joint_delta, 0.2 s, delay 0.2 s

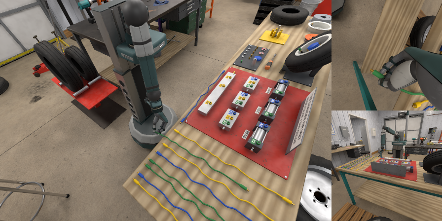R joints 35 58 116 -19 -101, 429 -302 806, 3 -74 -67, 55 57 -61, 6, tips 15 34 124, 24 58 125, 6 52 126. Torso joints 738. Base. Camera 811 -578 1570, -45 44 -78, 77 63 -8

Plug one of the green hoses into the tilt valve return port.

R500500500500500494t501512497i499495499m500494497 B500500500
